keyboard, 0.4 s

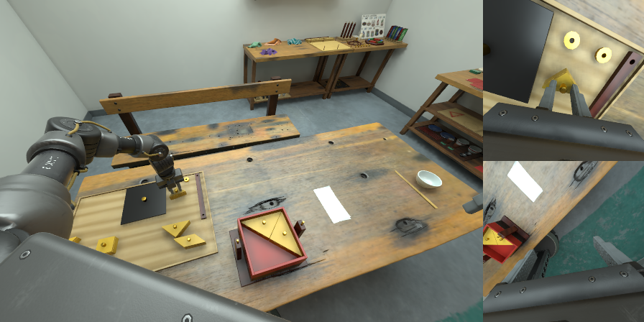R 549 345 162, 0 100 0, 96 0 -27, 110. L -322 739 476, 0 100 0, 90 0 43, 28. Base. Head 16 48. Camera 1555, 0 74 67, 100 0 0

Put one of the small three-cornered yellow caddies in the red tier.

L> x28
